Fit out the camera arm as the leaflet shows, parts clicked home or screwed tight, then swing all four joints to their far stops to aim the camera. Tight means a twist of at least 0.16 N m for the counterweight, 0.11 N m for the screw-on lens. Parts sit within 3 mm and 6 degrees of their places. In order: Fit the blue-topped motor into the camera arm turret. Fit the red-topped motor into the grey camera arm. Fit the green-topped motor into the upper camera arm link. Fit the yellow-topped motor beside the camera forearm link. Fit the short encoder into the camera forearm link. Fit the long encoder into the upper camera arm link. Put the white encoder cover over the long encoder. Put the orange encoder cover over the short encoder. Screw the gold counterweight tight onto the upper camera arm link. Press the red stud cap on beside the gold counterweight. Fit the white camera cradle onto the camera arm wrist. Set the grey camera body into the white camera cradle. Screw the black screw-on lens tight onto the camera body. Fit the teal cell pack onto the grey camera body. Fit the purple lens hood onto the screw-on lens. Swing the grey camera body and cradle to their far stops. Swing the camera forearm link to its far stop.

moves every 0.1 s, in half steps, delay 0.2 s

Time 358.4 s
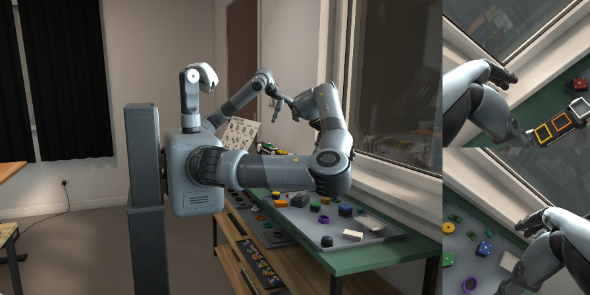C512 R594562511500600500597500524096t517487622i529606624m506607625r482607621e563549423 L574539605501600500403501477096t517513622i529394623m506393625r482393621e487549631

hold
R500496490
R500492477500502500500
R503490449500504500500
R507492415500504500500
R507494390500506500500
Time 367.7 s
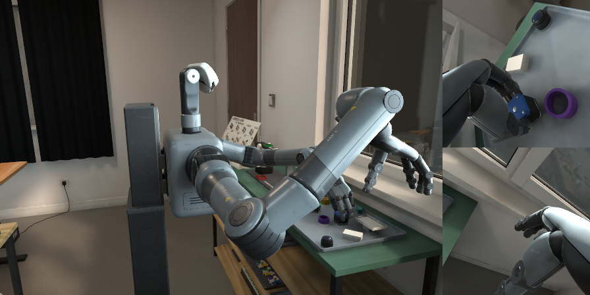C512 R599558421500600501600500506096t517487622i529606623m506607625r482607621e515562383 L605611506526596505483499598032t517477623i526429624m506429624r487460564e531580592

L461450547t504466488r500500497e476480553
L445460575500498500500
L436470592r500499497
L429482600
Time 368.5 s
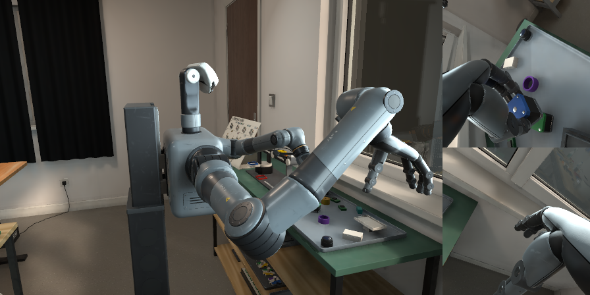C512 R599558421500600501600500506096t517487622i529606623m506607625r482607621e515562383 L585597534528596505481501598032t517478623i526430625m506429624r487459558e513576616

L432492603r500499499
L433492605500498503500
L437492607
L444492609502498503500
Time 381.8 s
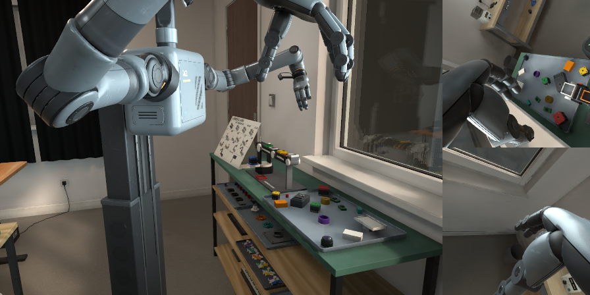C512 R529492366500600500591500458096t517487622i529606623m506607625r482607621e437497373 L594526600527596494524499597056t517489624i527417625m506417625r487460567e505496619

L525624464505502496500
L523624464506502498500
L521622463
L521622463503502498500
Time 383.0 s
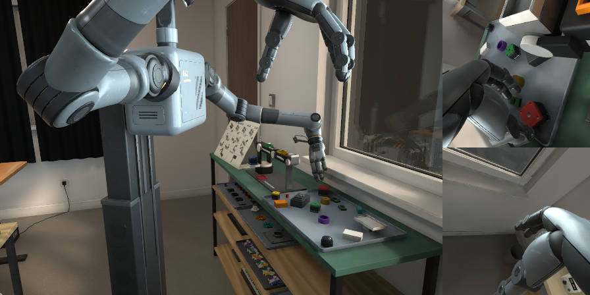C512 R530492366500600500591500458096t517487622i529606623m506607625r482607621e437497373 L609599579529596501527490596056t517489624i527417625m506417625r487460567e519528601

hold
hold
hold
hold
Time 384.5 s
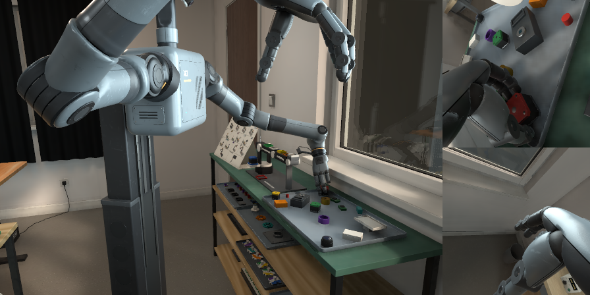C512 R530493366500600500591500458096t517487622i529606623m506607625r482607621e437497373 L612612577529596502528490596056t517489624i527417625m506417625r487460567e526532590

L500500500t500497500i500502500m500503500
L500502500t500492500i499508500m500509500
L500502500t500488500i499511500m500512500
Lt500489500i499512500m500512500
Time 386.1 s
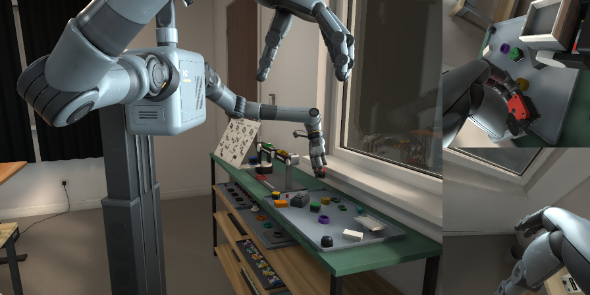C512 R530492367500600500591500458096t517487622i529606623m506607625r482607621e437497373 L607589579529596503528489595036t516479624i526427625m506427625r487460561e517524605

L457408532498492501500
L443438551498486501500e435448544
L429468572498480501500e417456541
L421486586500476500500t505466489r500499499
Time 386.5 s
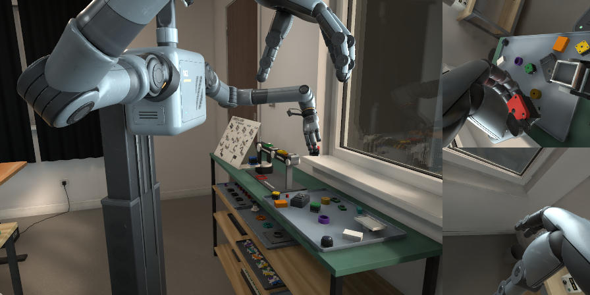C512 R530493366500600500591500458096t517487622i529606623m506607625r482607621e437497373 L600565583529596503525489596036t516479624i526427625m506427625r487459558e507513615

L416496593500474500500
L415498596500474500500
L415498596500474500500
L415498596500474500500
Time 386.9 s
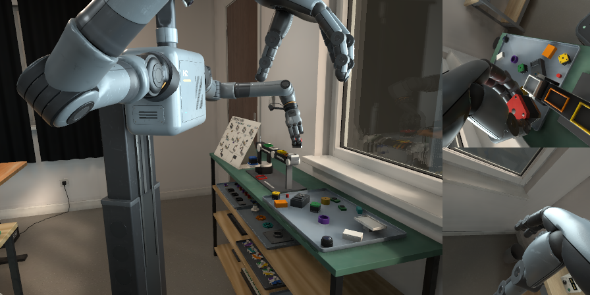C512 R530492367500600500591500458096t517487622i529606623m506607625r482607621e437497373 L583561600529595508509489599036t517479624i526427625m506427625r487458556e487506622

L415500596501474502500
L417502595501474502500e424502489
L425510586501476502500e436502487
L437524571501480502500e454506488
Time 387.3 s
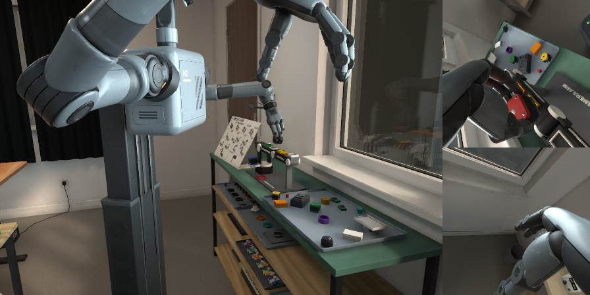C512 R530492366500600500591500458096t517487622i529606623m506607625r482607621e437497373 L565561620527595513490490599036t517479624i526427625m506427625r486458556e467509621

L458550547500486500500e473514488
L477572526500492500500
L492582509
L498582501
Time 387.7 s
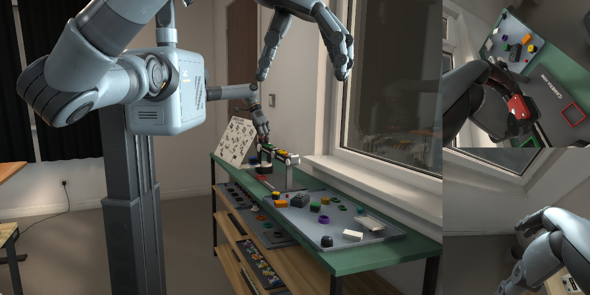C512 R529492367500600500591500458096t517487622i529606623m506607625r482607621e437497373 L552567635525596516476490597036t517479624i526427625m506427625r486458556e456510619

L498580501
L497580500
L499580498e518528493
L499578498e519526492
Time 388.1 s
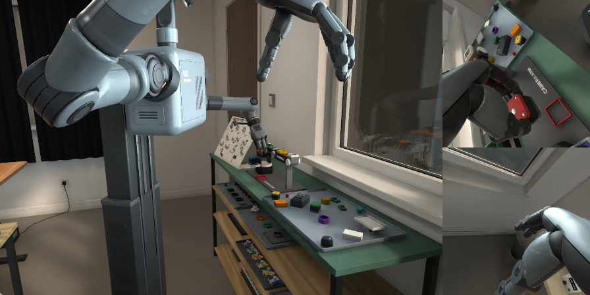C512 R530492367500600500591500458096t517487622i529606623m506607625r482607621e437497373 L551585637524596516475490596036t517479624i526427625m506427625r486458556e458517617

L500566500
L499552498
L499528498
hold
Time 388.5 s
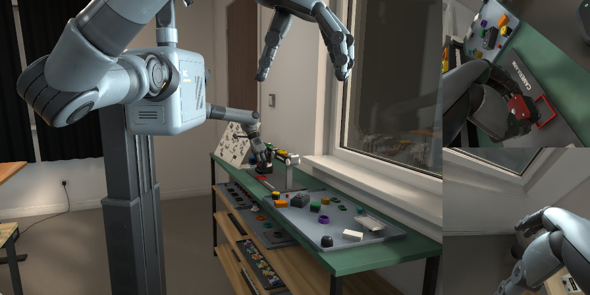C512 R530492367500600500591500458096t517487622i529606623m506607625r482607621e437497373 L551602637524596517475490596036t517479624i526427625m506427625r486458556e463523615

hold
hold
hold
hold
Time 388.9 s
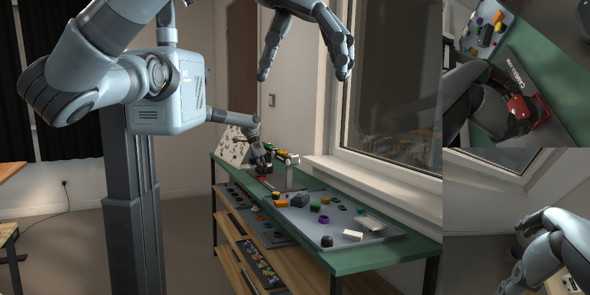C512 R530492366500600500591500458096t517487622i529606623m506607625r482607621e437497373 L551606637524596517475490596036t517479624i526427625m506427625r486458556e464525614

L499506498
L498514497500498500500
L498516497
L499514498
L499514498
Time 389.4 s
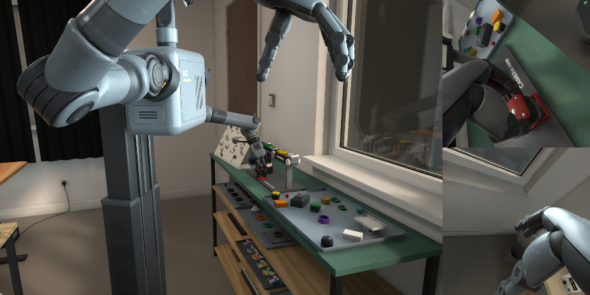C512 R530492367500600500591500458096t517487622i529606623m506607625r482607621e437497373 L551608636524596517474490596036t517479624i526427625m506427625r486458556e464526614

L499512498
hold
hold
L500502500
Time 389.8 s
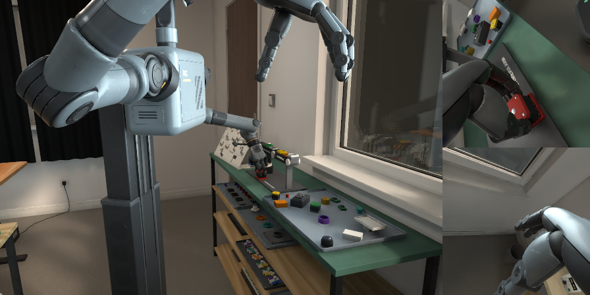C512 R530492366500600500591500458096t517487622i529606623m506607625r482607621e437497373 L550611636524596517474489596036t517479624i526427625m506427625r486458556e465527613

hold
L500504500
L500510500
L500516500
L498522501
L500528503
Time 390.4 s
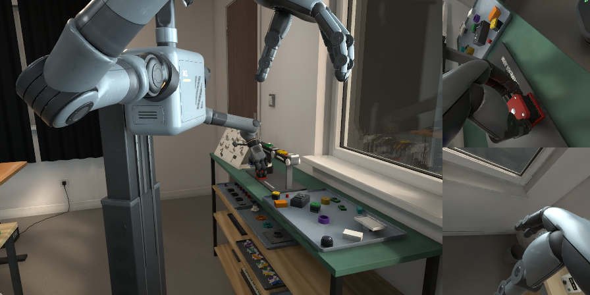C512 R529492366500600500591500458096t517487622i529606623m506607625r482607621e437497373 L551611636524596517474490596036t517480624i526427625m506427625r486458556e465527613

L500528503
L500524503
L500514503
L498504504
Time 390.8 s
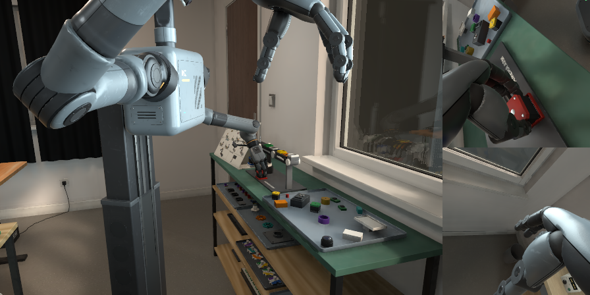C512 R529493365500600500591500458096t517487622i529606623m506607625r482607621e437497373 L551612636525595517474490596036t517481624i526428624m506429624r486458556e466528613

L500496503
L500490503
hold
R499500498 L498492501t503466489i499519495
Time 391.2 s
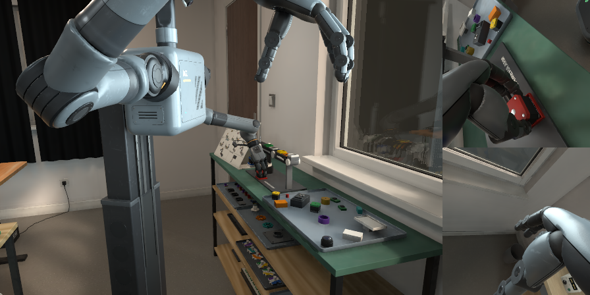C512 R530493366500600500591500458096t517487622i529606623m506607625r482607621e437497373 L551611636524596516474490596036t517481624i526428625m506429624r486458556e465528613

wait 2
L498496501t501482496i499510498m500509497
L498498501t501500500i500500501m500501500
L498498501t500501500i500499500m500499500
L498500501t500502500i500499500m500499500
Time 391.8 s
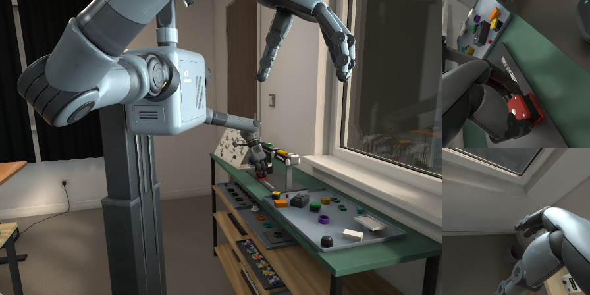C512 R530492367500600500591500458096t517487622i529606623m506607625r482607621e437497373 L551611636524596516474490596036t517480624i526427625m506428625r486458556e465528613

Lt500502500i500498500m500498500
Lt500502500i500498500m500498500
L500500500t500507499i501492499m500492499r500501504
Lt500509500i501489499m500488499r500502506
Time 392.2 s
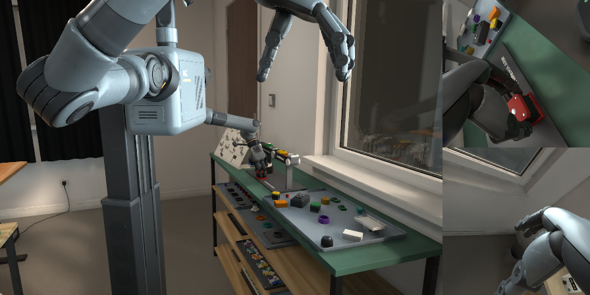C512 R530492366500600500591500458096t517487622i529606623m506607625r482607621e437497373 L550611636524596517474490596042t518483624i526424625m506425625r486458556e465528613

Lt499507500i501493500m500492500r500502508
Lt499503500i500498500m500497500
L500500497m500501500r500500504
hold
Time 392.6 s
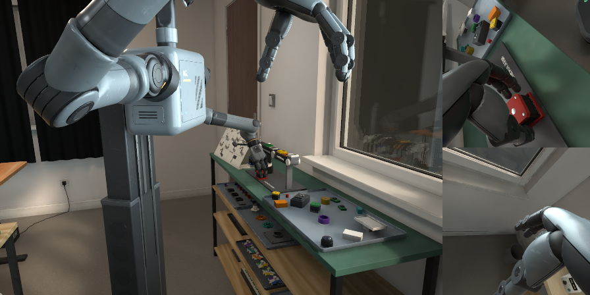C512 R530492367500600500591500458096t517487622i529606623m506607625r482607621e437497373 L550611636524596517474490596060t517491624i527414625m506414625r487460563e465527613

Lr500500502
hold
hold
L495480497t500495500i500505500m500505500
L490460490
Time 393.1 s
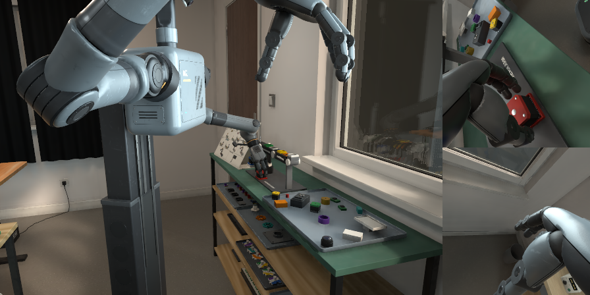C512 R530492366500600500591500458096t517487622i529606623m506607625r482607621e437497373 L550611636524596517474490596058t517491623i527416625m506416624r487460567e465527613

L490458472498496501500t500495500m500505500e467474506
L496468447497490502500t500496500m500502500e467480503
R499500498 L503482418495484504500t501487499i500506499m500506499r500500498e468488498
L510492394495480507500t500499500i500501500m500501500r500499500
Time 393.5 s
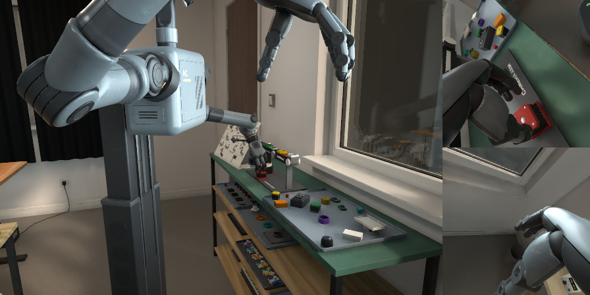C512 R530492367500600500591500458096t517487622i529606623m506607625r482607621e437497373 L549604632523596517472490595049t517486624i527420625m506421624r487460567e460524614

L512496380492478506500t500502500r500500501
L514496376492478506500r500500501
L518496378492478506500
L524496379491476505500
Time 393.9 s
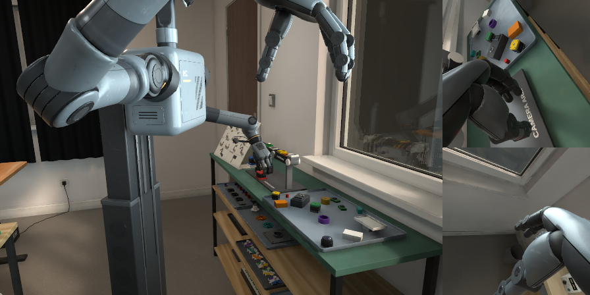C512 R530492366500600500591500458096t517487622i529606623m506607625r482607621e437497373 L551602609516597516458492591044t517483623i526422625m506422624r487459567e454522613

L533496381491476505500
L543496384491476505500
L554496388491476505500
L562496394493478503500e550570460
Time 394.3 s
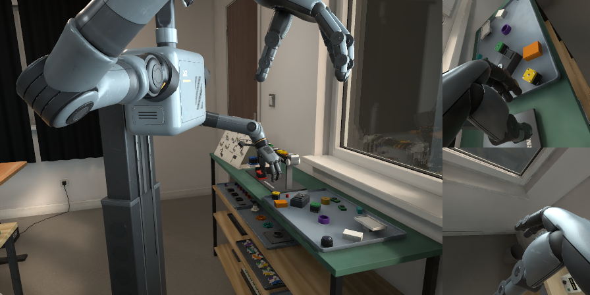C512 R529492366500600500591500458096t517487622i529606623m506607625r482607621e437497373 L556602583509599513444494582047t517485623i526422625m506422624r487460567e455527610

L568496399493478503500e560572450
L573498403491478502500
L577498408491478502500
L577498410491478502500
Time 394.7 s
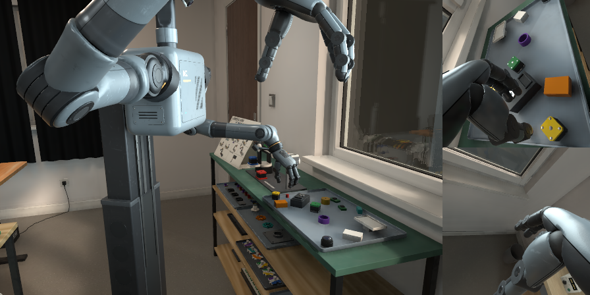C512 R530492366500600500591500458096t517487622i529606623m506607625r482607621e437497373 L570601560503600508431497572047t517485623i526422625m506422624r487460567e466542602

L574498413491480502500
L567500421493484501500
L551504439496488501500
L535506457497490500500
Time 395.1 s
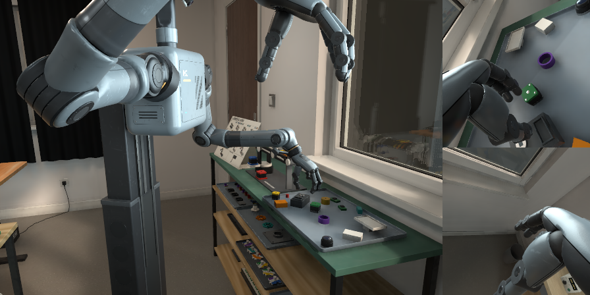C512 R530492366500600500591500458096t517487622i529606623m506607625r482607621e437497373 L586601541500600502421499561047t517485623i526422625m506422624r487460567e482553589

L515506478
L505502493
hold
L498500501
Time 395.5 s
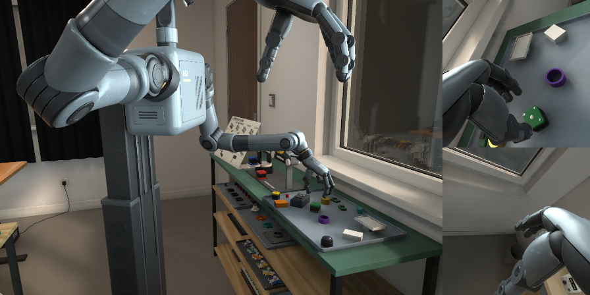C512 R530493366500600500591500458096t517487622i529606623m506607625r482607621e437497373 L592602533500600500417499556047t517485623i526422625m506422624r487460567e490556581

hold
R500500500
hold
L500500503
hold
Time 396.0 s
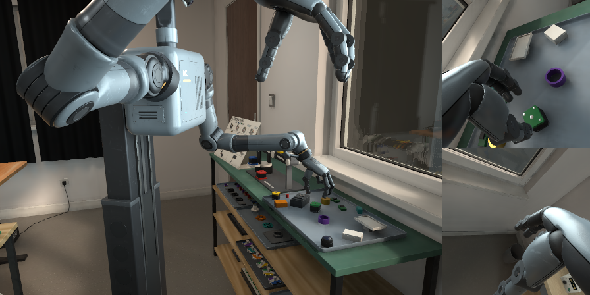C512 R530492366500600500591500458096t517487622i529606623m506607625r482607621e437497373 L592602533500600500417500556047t517485623i526422625m506422624r487460567e490556581

hold
hold
L497524500
L494546502500502500500
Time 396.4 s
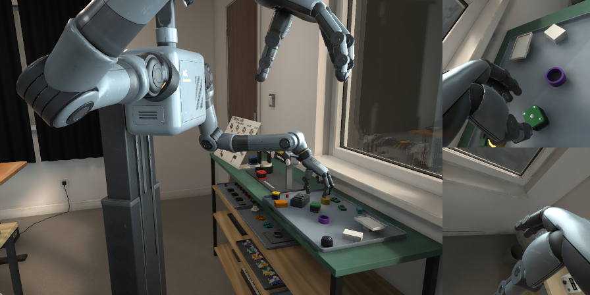C512 R530492366500600500591500458096t517487622i529606623m506607625r482607621e437497373 L592602533500600500417500556047t517485623i526422625m506422624r487460567e490556581

L494554502
L497548500
L500528500
L500508500
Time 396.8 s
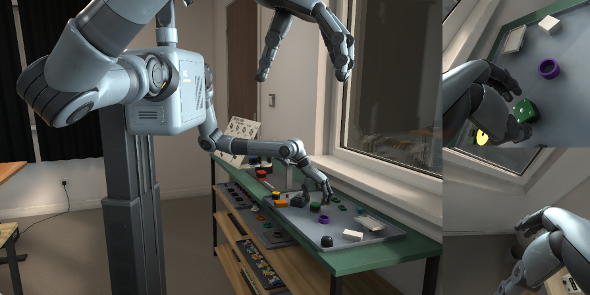C512 R530492366500600500591500458096t517487622i529606623m506607625r482607621e437497373 L591611533500600500418500557047t517485623i526422625m506422624r487460567e489557581

hold
hold
L499502498t500494500i499506500m500505500
Lt500488500i499511500m500511500
Lt500487500i499512500m500512500
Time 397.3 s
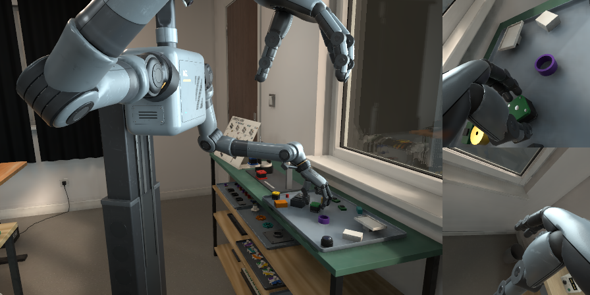C512 R530492366500600500591500458096t517487622i529606623m506607625r482607621e437497373 L591613533500600500418500557047t517485623i526422625m506422624r487460567e489557580

Lt500489500i499512500m500512500
Lt501496499i500503499m500502499
Lt502482495i499508497m500507497r500500498
L498502501t504469489i499513495m500512494r500500497
L498496501t504466487i499516495m500515494
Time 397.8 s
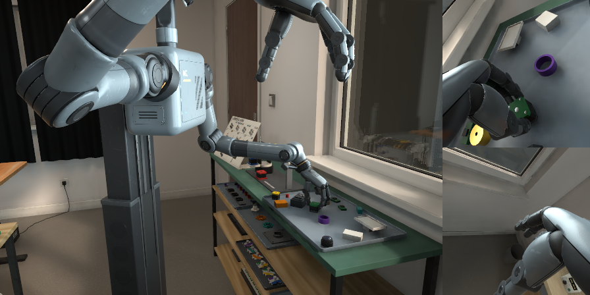C512 R530492366500600500591500458096t517487622i529606623m506607625r482607621e437497373 L591613533500600500418500557029t516478624i525432626m506432626r487460567e489557580

L500474500t504466487i498519494m500517493r500500497
L501444502r500500497
L502412509500498500500
L503388520500496500500r500500497
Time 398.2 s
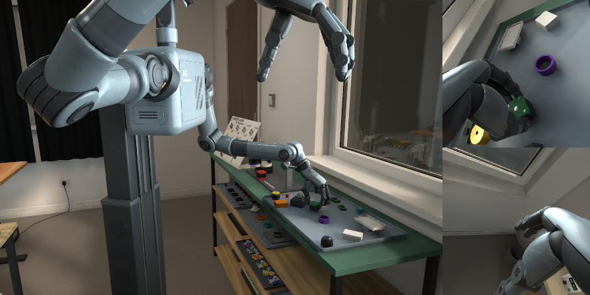C512 R530492366500600500591500458096t517487622i529606623m506607625r482607621e437497373 L591612533500600500418500557027t517475623i525431625m506431624r487460564e488557580

L508382539500492500500e512486524
L513390561500488500500e513484526
L518408583498484501500r500499497
L523426602500482500500
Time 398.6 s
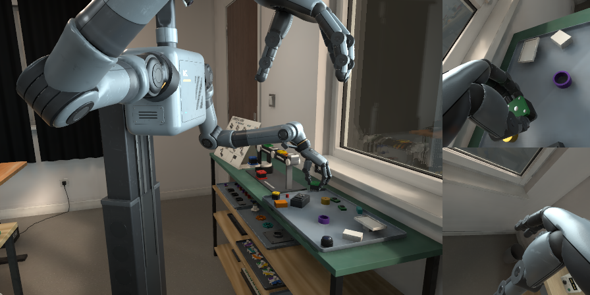C512 R530492366500600500591500458096t517487622i529606623m506607625r482607621e437497373 L592590537501600500416500554027t517475623i525431625m506432624r487460560e490554585

L524450617500478500500
L523470625501476502500
L517482627501476502500r500499499
L510484628500474500500
